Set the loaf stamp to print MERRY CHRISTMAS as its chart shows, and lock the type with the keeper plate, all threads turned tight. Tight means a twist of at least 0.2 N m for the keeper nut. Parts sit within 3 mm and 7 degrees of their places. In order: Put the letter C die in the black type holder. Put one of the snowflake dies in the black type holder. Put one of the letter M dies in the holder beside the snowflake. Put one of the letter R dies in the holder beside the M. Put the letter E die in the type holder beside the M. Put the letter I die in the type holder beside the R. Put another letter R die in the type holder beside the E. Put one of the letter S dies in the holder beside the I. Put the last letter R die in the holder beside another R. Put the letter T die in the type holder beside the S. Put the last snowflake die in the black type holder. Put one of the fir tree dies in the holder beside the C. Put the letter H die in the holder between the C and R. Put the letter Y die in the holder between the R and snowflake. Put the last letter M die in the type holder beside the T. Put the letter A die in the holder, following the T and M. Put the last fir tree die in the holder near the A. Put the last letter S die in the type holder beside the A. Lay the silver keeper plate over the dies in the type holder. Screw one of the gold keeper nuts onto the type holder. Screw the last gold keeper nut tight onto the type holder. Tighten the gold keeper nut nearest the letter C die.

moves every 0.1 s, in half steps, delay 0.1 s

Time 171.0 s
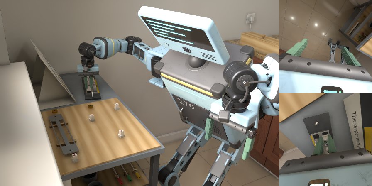C525 R436661606499600502403500475015e495611656 L566616418499600500433499574110e643566426

hold
R501500497500502500500
R500500493
R502502492500502500500
R501506494
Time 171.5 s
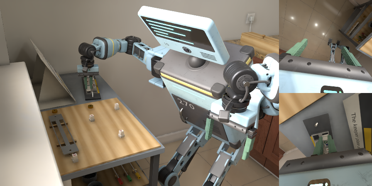C525 R436661605499600502403500476015e494611655 L566616418499600500433499574110e643566426

R499508498
R500510500
R501512502
R501512502
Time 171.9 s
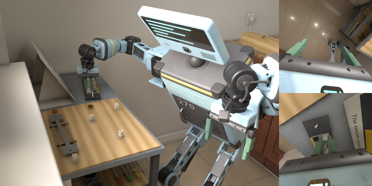C525 R436663605499600502403500477015e494611655 L566616418499600500433499574110e643566426

R499514498
R499512498e501508502
hold
hold
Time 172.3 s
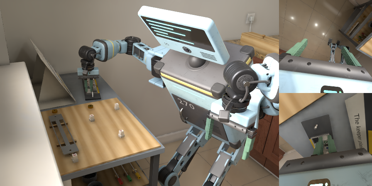C525 R436665605499600502403500477015e494612655 L566616418499600500433499574110e643566426

R500500500
hold
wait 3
R500500500500500500510
R500500500500500500509
